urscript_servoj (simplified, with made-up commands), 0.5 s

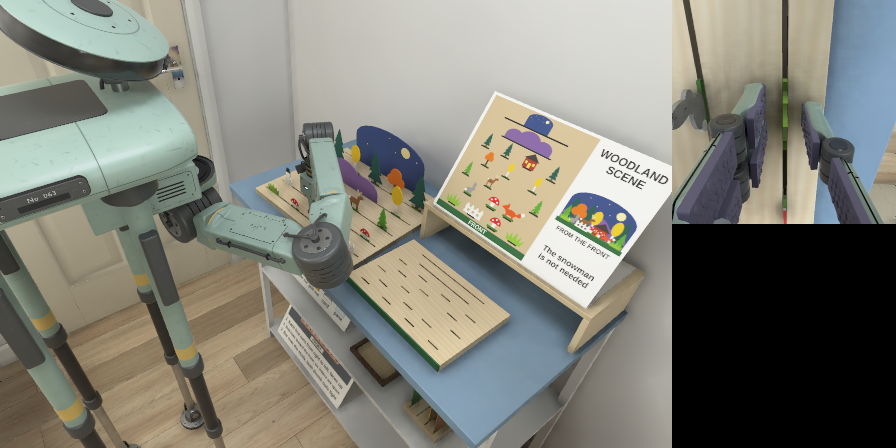R joints 76 97 -74 136 -73 96 -32, 543 -36 48, 0 0 -100, -100 -8 0, 24. Torso joints 575. Base. Camera 3 -839 824, 46 62 -63, 81 -59 1
servoj([1.3211, 1.7007, -1.2944, 2.3757, -1.2796, 1.6686, -0.5648])
rq_move(204)
set_torso([0.575])
set_base([0.000, 0.000, 0.0000])

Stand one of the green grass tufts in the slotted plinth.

servoj([1.3229, 1.6899, -1.3189, 2.3853, -1.3050, 1.6564, -0.5628])
rq_move(255)
